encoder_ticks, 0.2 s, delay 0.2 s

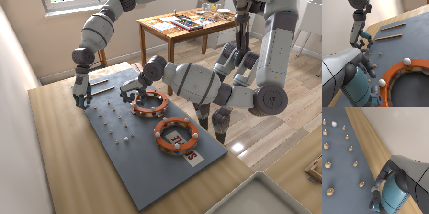R joints 100 37 -107 69 104 -27 -22, 872 -181 790, 2 1 -100, 71 71 2, 3, tips 24 40 133, 27 72 136, 9 55 84. L joints 59 30 -49 104 45 -67 4, 690 3 839, 3 -1 -100, -67 74 -3, 11, tips 24 -35 134, 28 -78 136, 9 -56 81. Torso joints 488. Base. Camera 989 676 1428, -43 -63 -64, -82 57 -1
3190,2466,828,2834,3229,1738,1802,3,24,40,133,27,72,136,9,55,84,2720,2392,1488,3236,2557,1290,2097,11,24,-35,134,28,-78,136,9,-56,81,488,0,0,2048

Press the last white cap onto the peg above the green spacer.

3293,2498,725,3000,3087,1776,2038,0,25,49,130,28,64,132,9,56,79,2786,2423,1498,3102,2779,1317,1819,13,24,-35,133,26,-81,135,9,-54,91,488,0,0,2048
